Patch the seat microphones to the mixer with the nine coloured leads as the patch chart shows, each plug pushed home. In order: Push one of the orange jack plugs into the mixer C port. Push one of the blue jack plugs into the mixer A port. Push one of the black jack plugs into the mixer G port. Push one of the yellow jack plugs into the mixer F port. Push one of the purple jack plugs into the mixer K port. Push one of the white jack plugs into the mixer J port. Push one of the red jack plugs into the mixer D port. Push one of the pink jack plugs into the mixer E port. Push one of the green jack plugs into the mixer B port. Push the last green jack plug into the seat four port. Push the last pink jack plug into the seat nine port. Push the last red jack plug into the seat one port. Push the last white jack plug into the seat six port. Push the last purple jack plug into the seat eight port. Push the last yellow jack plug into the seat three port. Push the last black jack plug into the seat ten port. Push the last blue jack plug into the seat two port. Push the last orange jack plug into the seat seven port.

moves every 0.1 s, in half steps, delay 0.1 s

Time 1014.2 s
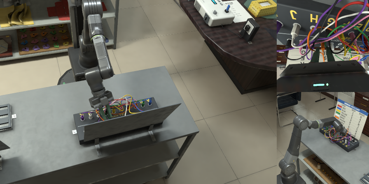C552 R495782425535578449582501557022e466706541

R478426561
R481424569
R482428573500500500538
R481436580
R477446587
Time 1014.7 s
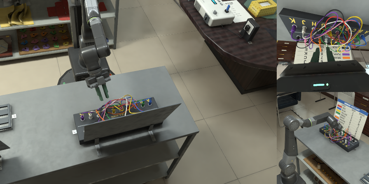C552 R490763443535578448582501557023e461699561

R473460593
R470472597
R470478592
R472484585
R475488571
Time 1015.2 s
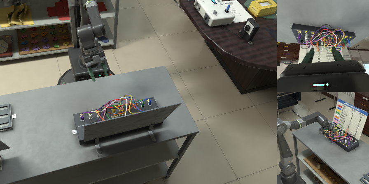C552 R482754467535578448582501557061e453697587

R480490556
R488496532
hold
hold
hold
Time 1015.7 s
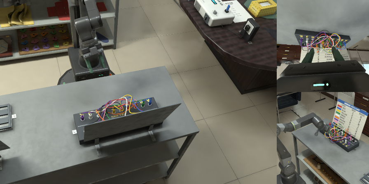C552 R479753477535578448582501557061e450698600

hold
hold
hold
R501500497
hold
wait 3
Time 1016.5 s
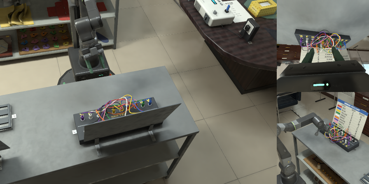C552 R479753477535578448582501557061e450698599

hold
hold
hold
hold
hold
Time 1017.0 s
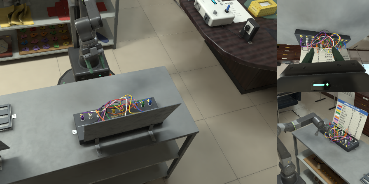C552 R479753477535578448582501557061e450698599

hold
hold
hold
hold
hold
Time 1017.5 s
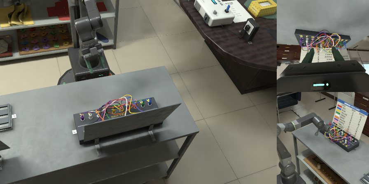C552 R479753477535578448582501557061e450698599

done
